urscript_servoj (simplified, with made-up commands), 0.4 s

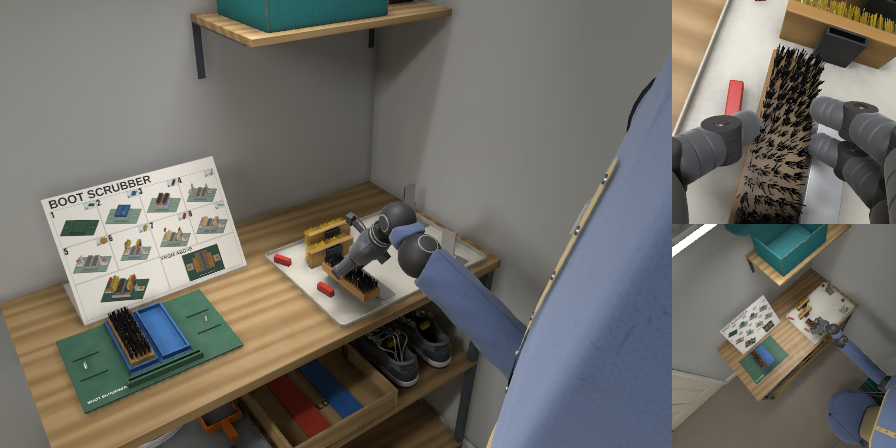R joints -2 0 15 116 12 -76 69, 701 -448 83, 57 -22 -79, -17 -98 15, 35, tips 0 -29 176, 15 28 178, -15 30 178. Torso joints 925. Base. Camera 83 538 901, 48 -71 -52, -83 -56 1
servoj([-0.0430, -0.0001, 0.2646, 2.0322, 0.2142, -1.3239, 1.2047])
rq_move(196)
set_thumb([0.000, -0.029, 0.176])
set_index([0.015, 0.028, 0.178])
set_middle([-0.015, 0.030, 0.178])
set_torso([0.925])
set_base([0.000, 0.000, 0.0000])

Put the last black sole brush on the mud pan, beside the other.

servoj([0.0387, 0.2471, -0.1073, 2.0058, 0.4841, -1.4172, 1.3640])
rq_move(220)
set_thumb([0.000, -0.009, 0.170])
set_index([0.015, 0.011, 0.173])
set_middle([-0.015, 0.012, 0.173])
set_base([0.000, 0.000, -0.0001])
